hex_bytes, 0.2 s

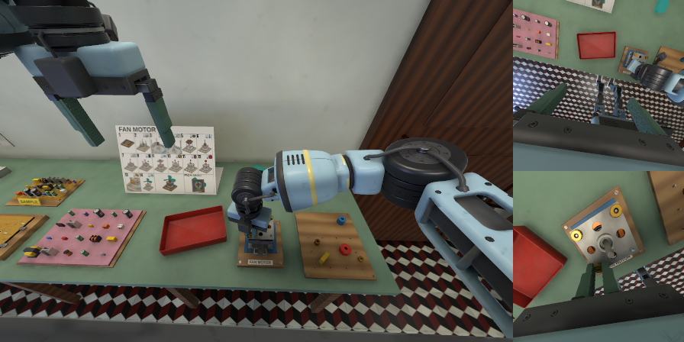R -18 499 266, 0 100 0, 94 -1 -33, 14. L -201 144 239, 0 100 0, 100 0 -3, 110. Base. Head 2 42. Camera 608, 0 67 74, 100 0 0

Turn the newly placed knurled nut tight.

80C7FF80180D815D6EEC1800800800800800800000800800800800800
